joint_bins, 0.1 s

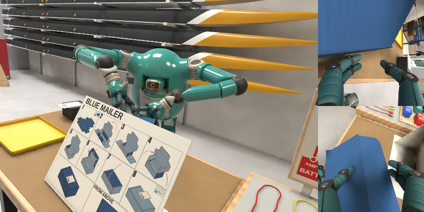R joints 113 50 -79 78 -72 49 -128, 654 10 176, 27 59 -76, 96 -16 22, 80, tips 0 -49 145, 12 48 147, -12 48 147. L joints 93 65 -80 122 -122 27 -2, 481 -4 73, 30 -72 -62, -21 -69 70, 42, tips 0 30 146, 12 -29 147, -12 -29 147. Torso joints 401. Base. Camera 1403 242 465, -94 -15 -29, -19 98 10

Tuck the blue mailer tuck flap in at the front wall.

125 127 133 121 135 135 109 161 128 128 128 128 128 128 128 128 128 128 128 128 127 128 128 128 85 128 128 128 128 128 128 128 128 128 128 128 128 128
